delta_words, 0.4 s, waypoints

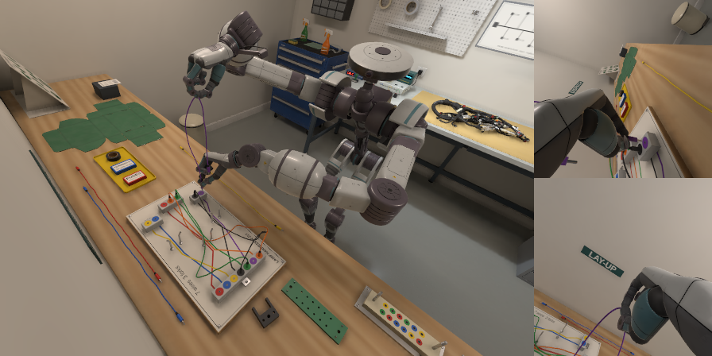R -168 322 681, -29 91 -31, -62 -42 -66, 0, tips 25 57 133, 28 72 135, 9 56 79. L -182 669 692, -53 78 -33, 71 20 -67, 0, tips 20 -46 153, 25 -66 155, 8 -55 79. Base. Camera 777, 7 67 74, 99 -11 0

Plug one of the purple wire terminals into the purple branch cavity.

R right 0t503520486i503481488m500500500 L left 1 down 9 near 2t503482494i503518494m500500500 B500500500
